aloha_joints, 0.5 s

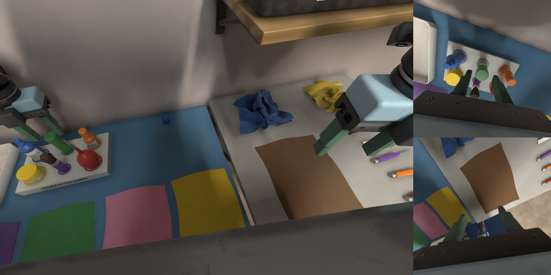R joints 132 64 -73 142 114 -102 89, 314 -250 232, 2 0 -100, -15 -99 0, 70. L joints 125 59 -99 97 -88 86 -130, 526 365 96, -1 1 -100, 21 -98 -1, 46. Torso joints 368. Base. Head -8 56. Camera 199 -10 477, 55 -8 -83, -14 -99 0
[2.174, 1.036, -1.724, 1.689, -1.540, 1.499, -2.278, 0.42, 2.296, 1.121, -1.276, 2.470, 1.993, -1.785, 1.555, 0.64, 0.368, 0.000, 0.000, 0.000, -0.139, 0.976]

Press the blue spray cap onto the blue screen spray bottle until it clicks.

[2.239, 0.944, -1.701, 1.760, -1.546, 1.521, -2.142, 0.42, 2.287, 1.123, -1.281, 2.472, 1.984, -1.781, 1.553, 0.64, 0.370, 0.000, 0.000, 0.000, -0.140, 0.975]
